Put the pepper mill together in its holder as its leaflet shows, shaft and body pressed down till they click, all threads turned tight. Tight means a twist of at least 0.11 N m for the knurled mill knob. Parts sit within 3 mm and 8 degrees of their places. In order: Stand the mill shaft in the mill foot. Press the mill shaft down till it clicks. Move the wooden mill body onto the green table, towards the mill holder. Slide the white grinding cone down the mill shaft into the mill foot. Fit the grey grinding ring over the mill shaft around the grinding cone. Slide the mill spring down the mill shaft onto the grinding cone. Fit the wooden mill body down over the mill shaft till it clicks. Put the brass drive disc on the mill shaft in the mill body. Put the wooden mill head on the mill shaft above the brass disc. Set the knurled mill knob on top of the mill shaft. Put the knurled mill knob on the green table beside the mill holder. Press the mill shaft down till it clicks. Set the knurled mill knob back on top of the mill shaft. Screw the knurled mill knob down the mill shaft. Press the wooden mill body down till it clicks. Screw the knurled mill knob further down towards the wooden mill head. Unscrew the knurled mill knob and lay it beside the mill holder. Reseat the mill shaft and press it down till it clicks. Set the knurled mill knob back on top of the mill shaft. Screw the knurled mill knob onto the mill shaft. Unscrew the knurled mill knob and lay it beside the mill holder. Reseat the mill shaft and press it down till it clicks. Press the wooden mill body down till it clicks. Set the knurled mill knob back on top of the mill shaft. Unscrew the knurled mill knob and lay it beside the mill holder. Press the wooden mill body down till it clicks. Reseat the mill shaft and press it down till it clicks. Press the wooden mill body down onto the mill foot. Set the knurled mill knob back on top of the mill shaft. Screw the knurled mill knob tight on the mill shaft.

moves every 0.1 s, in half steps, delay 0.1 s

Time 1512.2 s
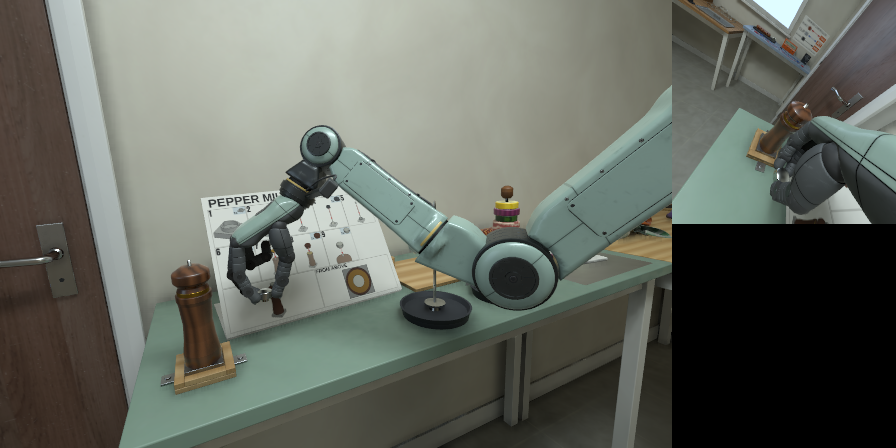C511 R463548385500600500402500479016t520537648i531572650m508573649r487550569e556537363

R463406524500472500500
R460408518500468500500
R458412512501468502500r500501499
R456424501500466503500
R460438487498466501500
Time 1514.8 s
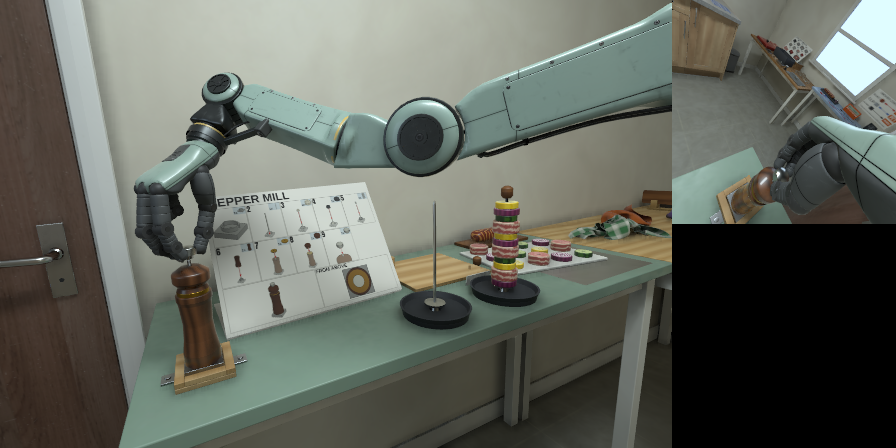C511 R440529372500600500439500420016t520537648i531572650m508573649r486551567e531495367

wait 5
R502500499
hold
R502502499
hold
hold
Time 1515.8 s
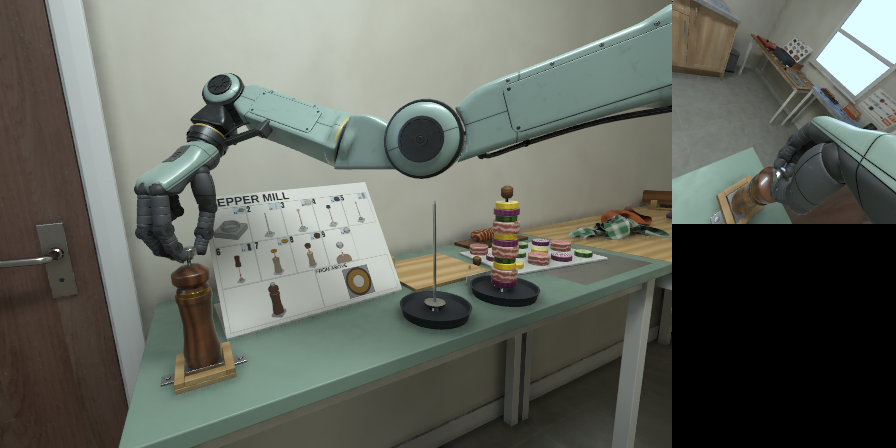C511 R441530371500600500439500420016t520537648i531572650m508573649r486551567e531496367

hold
hold
hold
hold
hold
hold
R498500501
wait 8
R501502502
hold
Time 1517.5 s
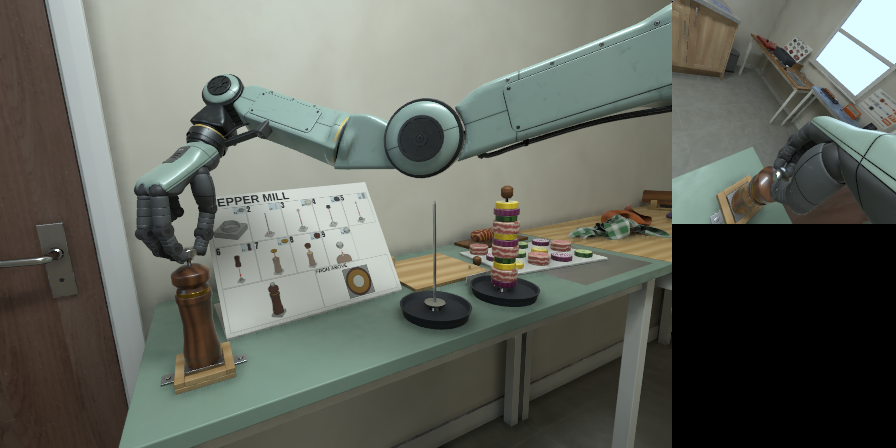C511 R440530372500600500439500420016t520537648i531572650m508573649r486551567e531495367

hold
R500500500
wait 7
Rt500506499i500497499m500497499
Rt499500500i500499500m500499500
Rt500499500i500501500m500501500
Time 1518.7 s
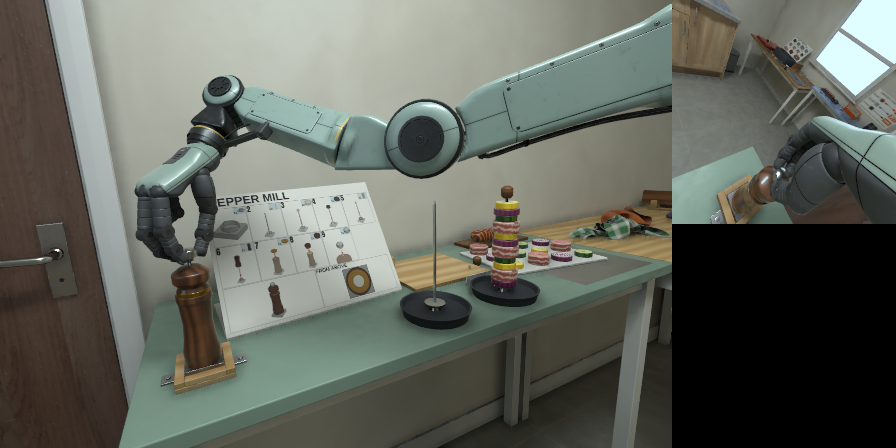C511 R440530372500600500439500420017t520537648i531572650m508573649r486551567e531495367

hold
Rt500500499i500502500m500501500
Rt500499500m500501500
Rt500495500i500506500m500506500r500500501
Rt500494500i500507500m500509500r500498506
